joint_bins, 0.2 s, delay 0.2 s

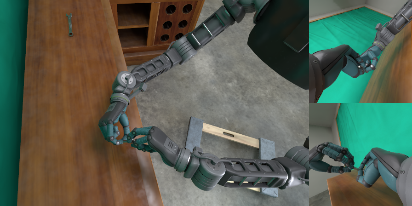R joints 38 13 -14 67 -85 39 154, 735 -96 1055, 26 87 -42, 82 3 58, 0, tips 18 35 106, 20 50 107, 6 45 63, -10 43 56. L joints 54 14 -48 68 -70 29 92, 704 -79 1080, 58 -58 -57, 1 71 -71, 5, tips 16 -37 123, 24 -56 125, 6 -57 125, -10 -43 56. Torso joints 376. Base. Camera 827 66 1629, -40 -33 -85, -78 62 13

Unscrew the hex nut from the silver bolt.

128 128 128 128 128 128 128 0 128 128 128 128 128 128 128 128 128 128 128 128 139 139 100 137 124 92 171 0 128 128 128 128 128 128 128 128 128 128 128 128 128 128 128 128
